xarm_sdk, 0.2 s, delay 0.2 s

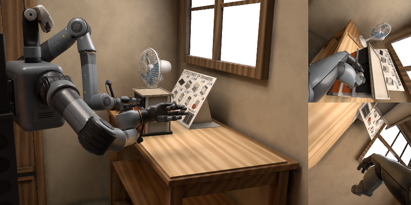R 518 -357 935, 52 -85 12, 83 53 15, 50, tips 17 14 124, 27 80 125, 6 80 125, -13 40 67. L 531 -10 923, 96 -28 -1, -25 -87 42, 10, tips 17 -32 124, 25 -59 124, 6 -58 124, -13 -42 57. Base. Camera -305 -1362 1262, 55 80 -21, 82 -57 1
right.set_servo_cartesian([518.1, -356.7, 935.3, 50.5, 79.0, -7.4])
right.set_gripper_position(441)
right.move_thumb(17.0, 13.7, 123.6)
right.move_index(26.5, 79.8, 124.9)
right.move_middle(5.6, 80.0, 124.6)
right.move_ring(-13.1, 40.2, 67.0)
left.set_servo_cartesian([530.7, -9.6, 923.3, 91.0, -65.2, 72.8])
left.set_gripper_position(89)
left.move_thumb(17.4, -31.8, 124.0)
left.move_index(24.5, -58.5, 124.3)
left.move_middle(5.6, -58.1, 124.5)
left.move_ring(-13.5, -41.9, 56.9)
base.move(0.0, 0.0, 0.0)

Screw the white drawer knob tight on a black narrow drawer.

right.set_servo_cartesian([518.1, -357.0, 935.0, 50.5, 79.0, -7.4])
right.set_gripper_position(443)
right.move_thumb(17.1, 13.6, 123.6)
right.move_index(26.6, 79.5, 124.9)
right.move_middle(5.6, 80.4, 124.6)
right.move_ring(-13.1, 40.2, 67.1)
left.set_servo_cartesian([529.1, -11.3, 921.2, 90.9, -64.9, 72.7])
left.set_gripper_position(109)
left.move_thumb(17.3, -30.3, 124.2)
left.move_index(24.6, -60.2, 124.4)
left.move_middle(5.6, -59.8, 124.8)
left.move_ring(-13.5, -41.4, 56.8)
